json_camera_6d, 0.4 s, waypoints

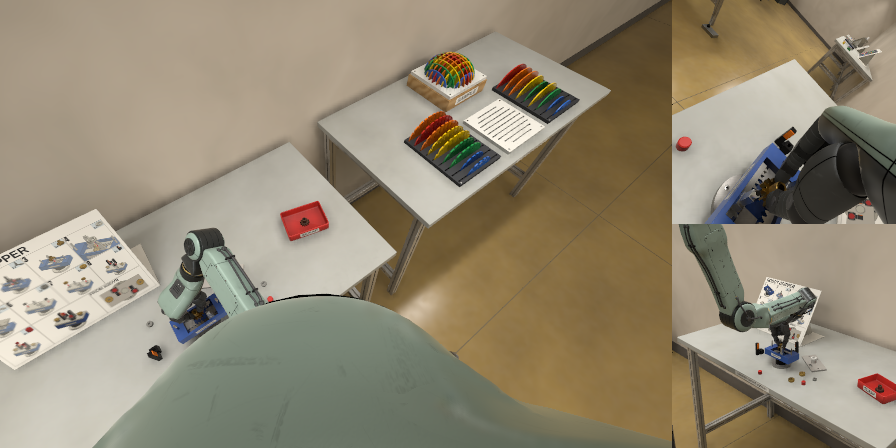R -393 243 887, -8 48 88, -70 60 -39, 2, tips 21 41 149, 21 71 151, 8 54 76, -14 51 67. Base. Camera 988, 0 -53 -85
{"arm": {"position": [-0.393, 0.243, 0.887], "rotation": [0.713, 0.640, -0.287, -0.697, 0.602, -0.390], "gripper": 0.002, "thumb": [0.021, 0.041, 0.149], "index": [0.021, 0.071, 0.151], "middle": [0.008, 0.054, 0.076], "ring": [-0.014, 0.051, 0.067]}, "base": [0.000, 0.000, 0.000]}

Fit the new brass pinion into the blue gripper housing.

{"arm": {"position": [-0.393, 0.248, 0.896], "rotation": [0.712, 0.641, -0.286, -0.698, 0.600, -0.391], "gripper": 0.000, "thumb": [0.022, 0.050, 0.147], "index": [0.023, 0.062, 0.147], "middle": [0.008, 0.054, 0.077], "ring": [-0.014, 0.051, 0.068]}, "base": [0.000, 0.000, 0.000]}
